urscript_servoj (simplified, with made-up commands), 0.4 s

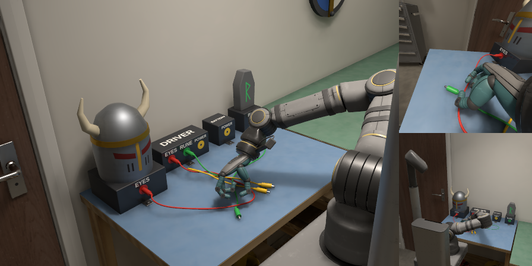R joints 80 68 76 116 -22 54 -41, 368 37 33, -45 31 -84, 56 83 0, 13, tips 14 22 91, 14 58 92, 5 37 62. Torso joints 540. Base. Camera -240 670 655, 68 -59 -44, -68 -73 -7
servoj([1.3947, 1.1831, 1.3197, 2.0322, -0.3867, 0.9454, -0.7103])
rq_move(214)
set_thumb([0.014, 0.022, 0.091])
set_index([0.014, 0.058, 0.092])
set_middle([0.005, 0.037, 0.062])
set_torso([0.540])
set_base([0.000, 0.000, 0.0000])

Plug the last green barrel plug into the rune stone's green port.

servoj([1.3914, 1.2076, 1.2454, 2.1085, -0.4306, 0.8437, -0.7290])
set_thumb([0.014, 0.021, 0.090])
set_index([0.014, 0.058, 0.091])
